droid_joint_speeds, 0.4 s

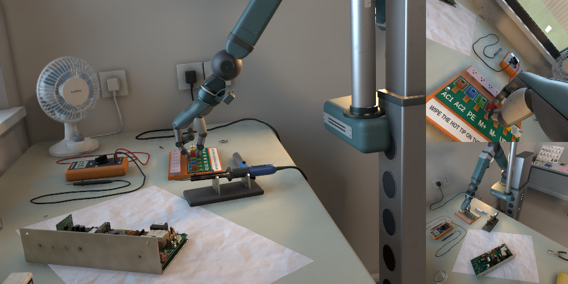R joints -81 30 113 2 -3, 132 545 31, 3 -4 -100, 11 99 -4, 1, tips 16 35 124, 16 58 124, 7 45 63. Torso joints 491. Base. Camera -1140 653 417, 95 -12 -27, -15 -98 -9

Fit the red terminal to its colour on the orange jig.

[0.00, 0.02, -0.01, 0.01, 0.00, 1.00, 0.000, 0.000, 0.000, 0.000, 0.000, 0.000, 0.000, 0.000, 0.000, 0.000, 0.000, 0.000, 0.000]
